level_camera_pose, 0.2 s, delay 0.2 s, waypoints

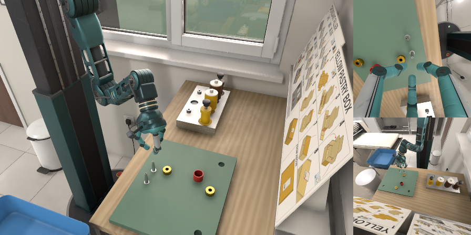R -87 672 698, 0 100 0, -39 0 92, 25, tips 0 -21 152, 18 10 152, -18 10 152. Base. Camera 810, 0 61 79, 100 1 0
R478668425500600500461500592025t500500500i500500500m500500500 B500500500

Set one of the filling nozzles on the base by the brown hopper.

R477680423500600500462500592025m500499500
